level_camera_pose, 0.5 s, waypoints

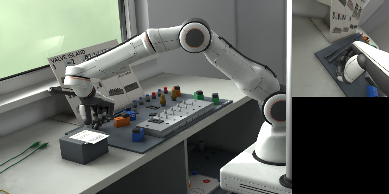R -241 650 1711, 0 100 1, 28 -1 96, 8, tips 24 45 154, 25 88 156, 9 61 92, -14 58 82, -30 58 74. Base. Camera 656, -2 29 96, 100 8 0
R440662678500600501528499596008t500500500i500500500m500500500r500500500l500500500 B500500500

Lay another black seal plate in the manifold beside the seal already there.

R445648678500600501506499600000t501505498i500494498m500503497r499503497l500501498
